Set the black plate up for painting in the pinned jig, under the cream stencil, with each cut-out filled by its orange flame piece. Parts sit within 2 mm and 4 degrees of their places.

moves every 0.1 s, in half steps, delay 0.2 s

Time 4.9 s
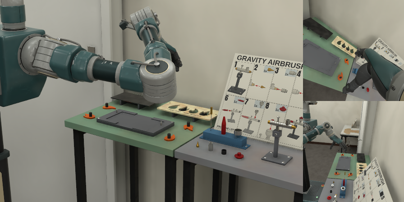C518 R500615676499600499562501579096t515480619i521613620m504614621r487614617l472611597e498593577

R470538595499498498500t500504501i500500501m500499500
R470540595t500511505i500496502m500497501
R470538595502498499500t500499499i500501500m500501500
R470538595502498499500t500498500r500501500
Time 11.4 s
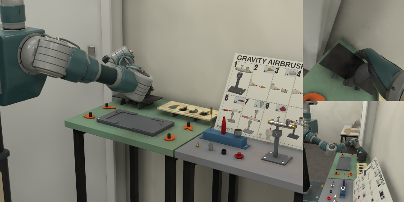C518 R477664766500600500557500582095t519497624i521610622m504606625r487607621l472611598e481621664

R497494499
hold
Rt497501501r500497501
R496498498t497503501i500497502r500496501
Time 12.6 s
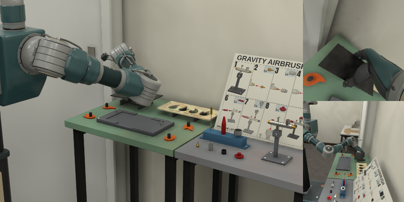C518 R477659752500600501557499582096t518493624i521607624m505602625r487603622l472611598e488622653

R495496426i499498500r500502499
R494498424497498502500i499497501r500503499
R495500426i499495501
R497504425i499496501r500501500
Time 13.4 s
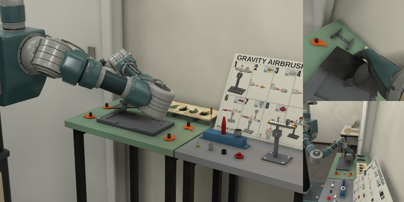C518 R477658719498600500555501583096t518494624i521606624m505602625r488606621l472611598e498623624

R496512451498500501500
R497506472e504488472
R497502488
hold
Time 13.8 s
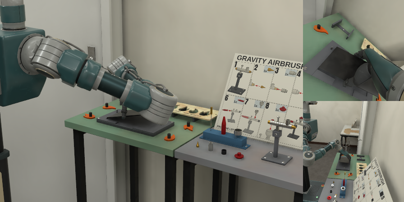C518 R476661705498600499555502584096t518494624i520607624m505602625r488605621l472611598e499622610

hold
R496500500498498497500
R496500500498498492500
R497500502497498490500
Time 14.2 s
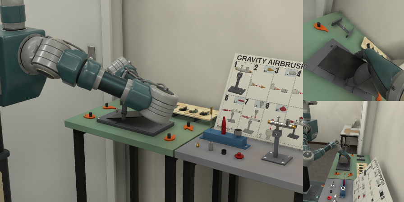C518 R477662704497600499555502584096t519494624i520607624m504603625r488605621l472611598e499621608

R497502502497498490500
R496506500498498492500
R497512499
R497512499
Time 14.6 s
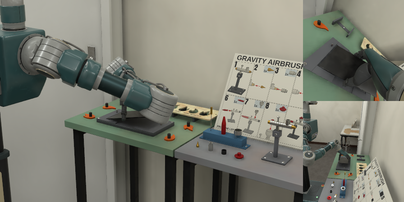C518 R477662704504600497554501584096t519494624i520607624m504603625r488605621l472611598e499622611

R497510499
R495506499
R493502500
R493502500497500502500
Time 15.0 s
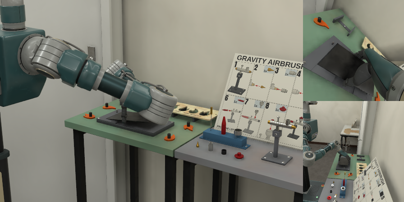C518 R477665704505600496554500584096t519494624i520607623m505603625r488605621l472611598e499623611

R496502500493500504500
hold
hold
Ri500494502
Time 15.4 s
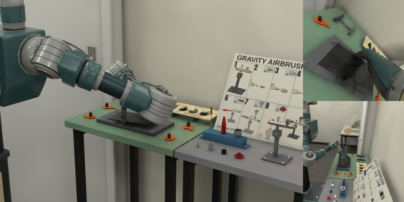C518 R476666704503600494554503584096t519494624i519608623m505603625r488605621l472611598e499623612

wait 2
Rt497498500i501504498m500508498r499506498
Rt497500501i501503499
Rt497503501i502503499m500508498
R498500501500500500500t498496499i501505498m500505499r500503500
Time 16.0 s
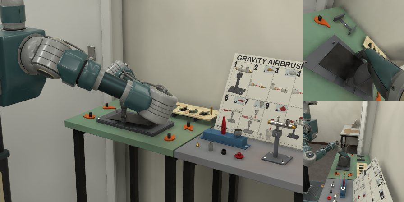C518 R476666704503600494554504584096t518493624i520607624m505607624r487608620l472611598e499623612

Rt499490497i501505498m500502500r500502500
Rt499490497i500504498m500501501r500502500
Rm500501501r500503499
Ri501501499
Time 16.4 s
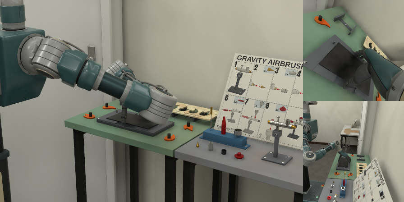C518 R476666704503600494554504584096t515487623i521613621m505613623r487612619l472611598e499623612

Rm499502500
Rt500501500m499502500
hold
Ri500503499m500501500
Rt500502501
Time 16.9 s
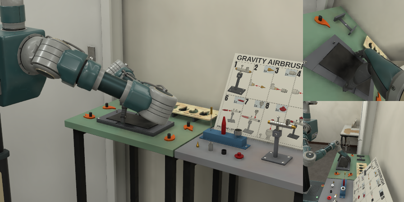C518 R476666704503600494554504584096t515485622i522610622m504616624r487615618l472611598e499623612

R502500499503502501500t500503501i500503498
R507500496505502501500t500502501i500502499
R509500495505502501500t500499500
R509500495505502501500t500499500i500499501
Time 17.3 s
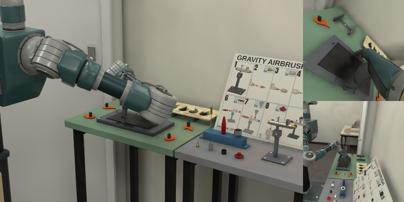C518 R477666704502600495555503584096t515487623i522613621m504617624r487615618l472611598e499623612

R509500495504504502500t500499499i501500500
R509500495504504502500t500499500
R509500495505502501500i500501499
R507500496t500501500i500503499
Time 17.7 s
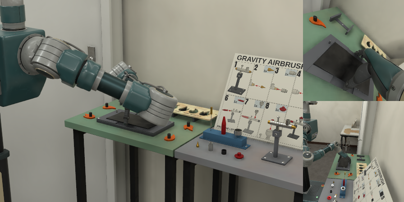C518 R479666703501600498556501583096t515486622i522613621m504617624r487615618l472611598e499622608

R507500496t500501500
R508500498
R505500504500502500500t500502501
R499500510t500503501
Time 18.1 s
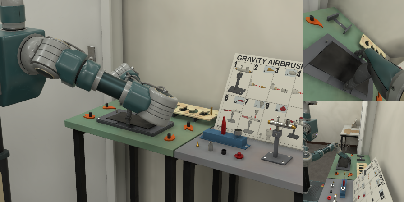C518 R481666702500600500557500582096t515486622i522614621m504617624r487615618l472611598e499622605

R497498511t500506502
R496498509t500504501
R495498508
R494500506
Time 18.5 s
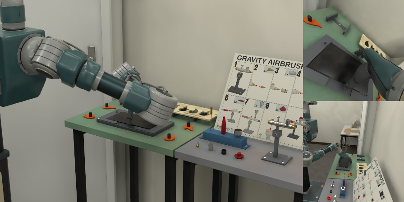C518 R482666704500600500557500582096t514486622i522615620m504617624r487615618l472611598e499622606

R492502498t501505502
R489502490
hold
hold
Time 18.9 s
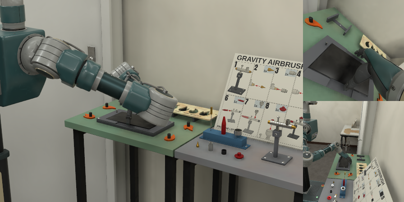C518 R481666704500600500557500582096t514487622i522615620m504617624r487615618l472611598e499622607

hold
R497488499
R502478496
R531476486
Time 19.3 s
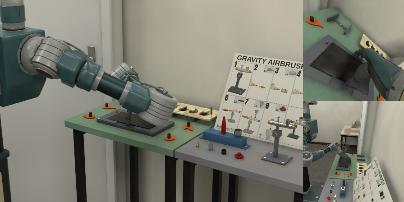C518 R480667703500600500557500582096t515489623i522615620m504617624r487615618l472611598e498622606

R559482474
R575490466e507456445
R576498464
R575502466
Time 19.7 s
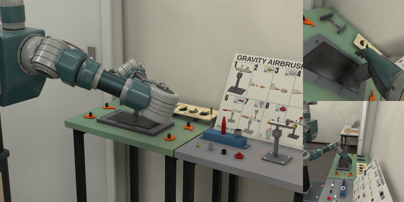C518 R490662700500600500557500582096t515490624i522615620m504617624r487615618l472611598e500618601

R568508469
R543512482
R513514495
R493510504
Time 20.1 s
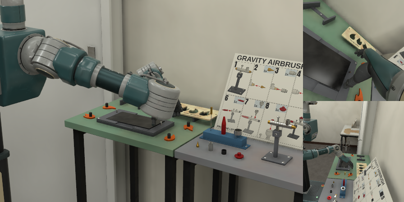C518 R506664693500600500557500582096t515491624i522615620m504617624r487615618l472611598e500611591

R485504507
R485500507
R489500504
R491498505
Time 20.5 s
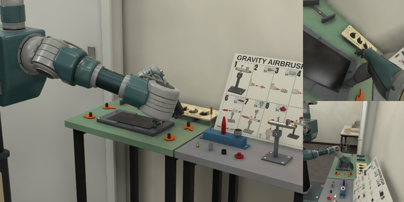C518 R505665694500600500557500582096t515491624i522615620m504617624r487615618l472611598e500612591

R491496505
R493486504
R496480500
R497484499
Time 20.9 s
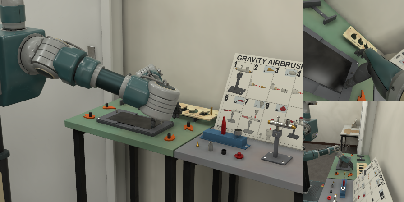C518 R503665695500600500557500582096t515491624i522615620m504617624r487615618l472611598e500613592

hold
hold
hold
R498478501t500489495i499497500m500496498r501498500l500499500
R504456507502500499500t500490495i499498500m500497498r501499499l501500500
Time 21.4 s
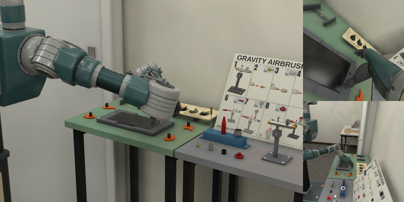C518 R503663695500600500557500582096t515491624i522615620m504617624r487615618l472611598e500612592

R523452531l500501500
R544462553502500499500
R555478569503498498500
R560494573e508506568
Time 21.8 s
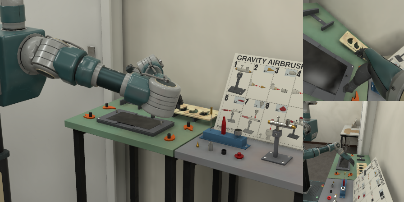C518 R506656697500600501557499582096t515482619i521613620m504613622r488614618l472611597e501611594

R561498575502500496500
R560500573
R557512571502500496500
R551526562
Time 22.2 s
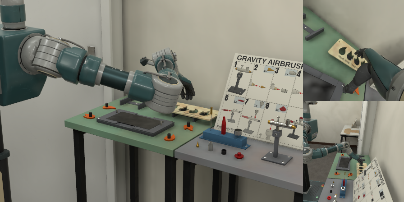C518 R519653714501600502557497582096t515481619i521613620m504614622r488614617l472610599e503612610

R532534537503500498500
R510532513
R500518500
R497506499
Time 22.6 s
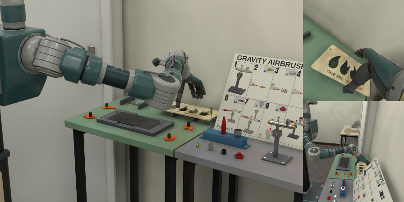C518 R530658727502600503556496582096t515481619i521613620m504614622r488614617l472610599e501615623

R497500499501500497500
hold
hold
R497506499
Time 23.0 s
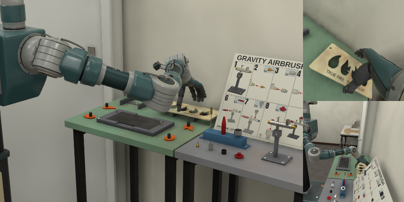C518 R530660727503600504556495582096t515481619i521613620m504614622r488614617l472610599e501616623

R497514499
R497524499
R497528499
R496524500
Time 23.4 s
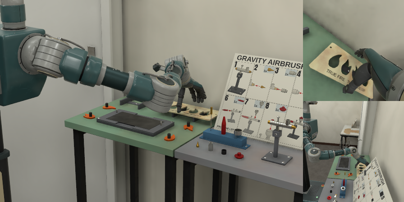C518 R530662727503600504556495582096t515481619i521613620m504614622r488614617l472610599e500617623

R496512500502502499500
R497504499
R499500498500500500500
hold
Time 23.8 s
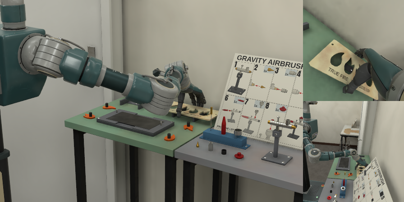C518 R530667727503600505557494582096t515481619i521613620m504614622r488614617l472610599e499619623

hold
Ri500497502m500495502r500496502
Rm500493502r500492503
Rm500493502
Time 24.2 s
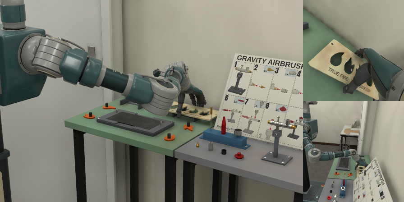C518 R531667727503600505557494582096t515481619i521613620m504614622r488614617l472610599e499619623

Ri500497501m500494501r500492502
Ri500497501m500494501
Ri500497501m500494501r500493502
Ri500497501m500495501r500493502
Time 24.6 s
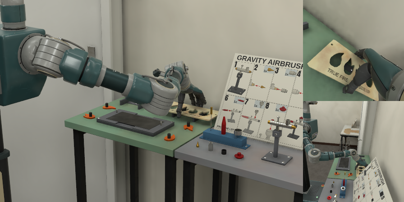C518 R531667727503600505557494582096t515480619i521609622m504605624r488605621l472610599e499619623

Ri500497502m500495502r499493502
Ri500497502r499492501
Rm500495502r500493501
Ri500497501m501495501r501494501
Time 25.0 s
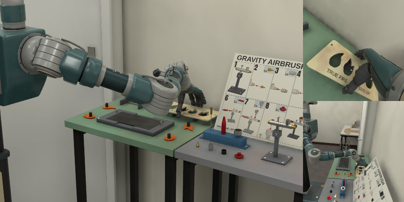C518 R530667727503600505557494582096t516479618i521606624m504602625r487602622l472610598e499619623

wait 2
R497498499
R497494499
R496488500
R496480500
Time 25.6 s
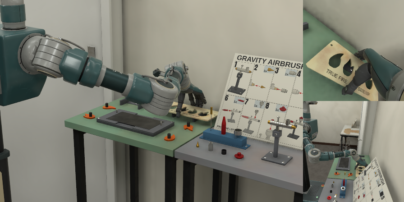C518 R531667727503600505557494582096t516477618i521605625m504600627r487600622l472610598e500619623

R497474499e507484500
R497472499
R497480502
hold
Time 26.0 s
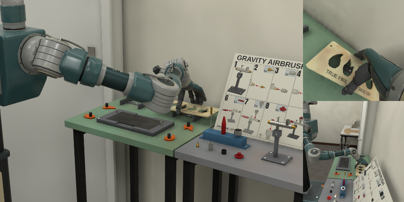C518 R530663727503600505557494582096t516477617i521604625m504599627r487600622l472610598e500617623

R497498499
hold
R496496498
R486494497
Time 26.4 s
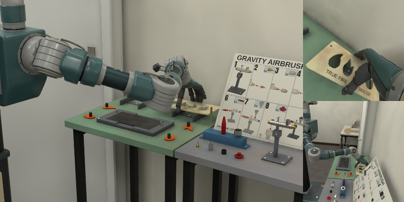C518 R530662727503600505557494582096t516477617i521604625m504599627r487600622l472610598e501616623

R474492492
R453490484
R435486476501498502500
R425488472
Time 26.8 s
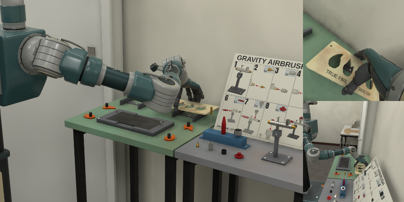C518 R527661726503600505557494582096t516477617i521604625m504599627r487600622l472610598e501616621

R425490472
R424494474500500500500
R425498475501498502500
R425502472501498502500
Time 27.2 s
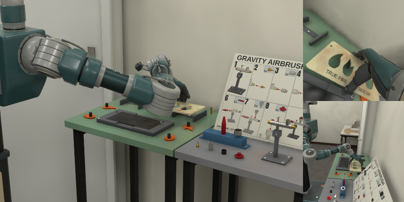C518 R511659720503600506556494582096t516477617i521604625m504599627r487600622l472610598e501617614

R425502472e498502480
R424506474501498502500
R426508474
R426514474
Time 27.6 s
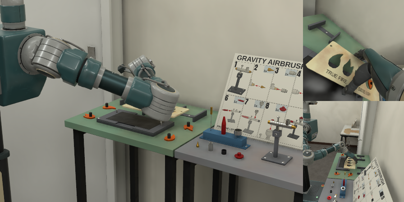C518 R495659714502600507556493583096t516477617i521604625m504599627r487600622l472610598e500619609

R430514477
R447512481501498502500
R468506489
R485502495
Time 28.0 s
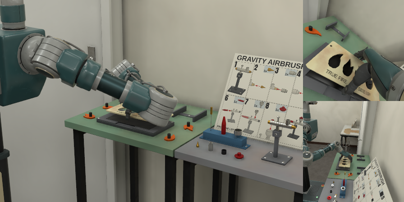C518 R480662708501600508555493583096t516477617i521604625m504599627r487600622l472610598e499622607

hold
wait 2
R497500499
R497502499
R497504499
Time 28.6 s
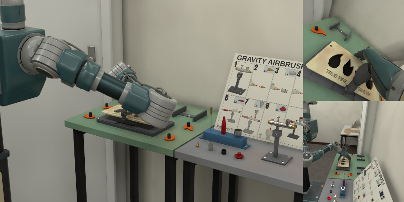C518 R478663707501600508555493583096t516477617i521604625m504599627r487600622l472610598e498623606

R497504499
hold
hold
hold
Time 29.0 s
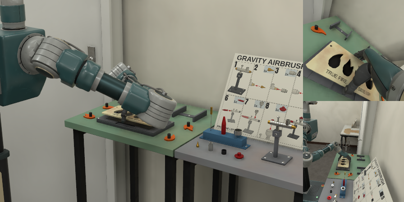C518 R478664707501600508555493583096t516477617i521604625m504599627r487600622l472610598e498624606

R497500502
R497502502
R497504499
R497504499
R497506499
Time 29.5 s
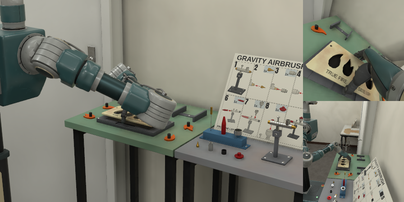C518 R478665707501600508555493583096t516477617i521604625m504599627r487600622l472610598e498624606

R497506499
R497504499
hold
hold
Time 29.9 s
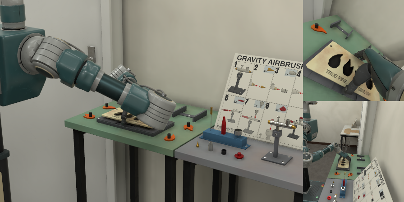C518 R478666707501600508555493583096t516477617i521604625m504599627r487600622l472610598e497625606

hold
R497500499t499502501m500501499r500501500
Rt499500500i500501500m500499500r500500501l500501500
Rt500499499m500501500r500501500l500501499
Rt500498499i500502500m500501501r500501500l500502499
Rt502497498i500502499m500502500r500502500l500503498
Rt500497498i500503499m500503500r500503500l500503498
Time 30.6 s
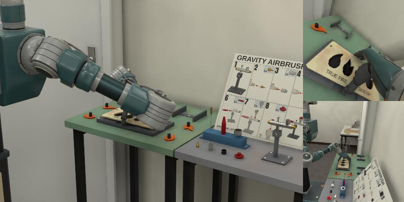C518 R478667707501600508555493583096t516476617i521605624m504601626r487601622l472610598e497625606

Rt497494495i500514492m500514493r500511495l500507494
Rt498495496i500514492m500513493r500514493l500505496
Rt499499498i500511493m500510493l500504496
Rt500503501i500508494m500507495r500509495l500501499
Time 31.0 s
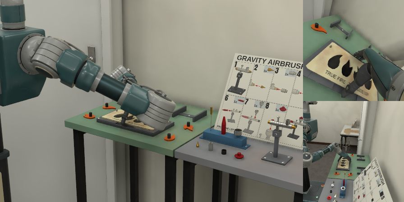C518 R478667707501600508555493583096t516471614i521609623m504606625r487606621l472614595e497625606

Rt500505503i500502497m500505497
Ri500502497
Ri500501497
hold
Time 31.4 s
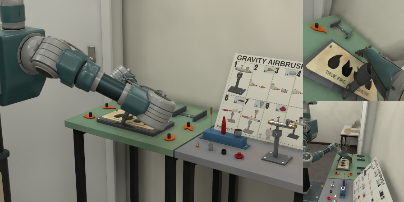C518 R478667707501600508555493583096t515472613i521619618m504619617r487620614l472618591e497625606

hold
hold
R497476499
R495452503500502500500e512480512
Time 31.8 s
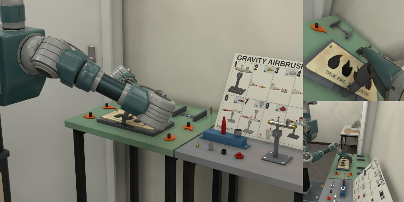C518 R478667707501600508555493583096t515474615i521619615m504620617r487621613l472618592e497625606

R487430517500508500500e514480538
R476422533497516499500
R458444558497522499500
R445478580497526499500
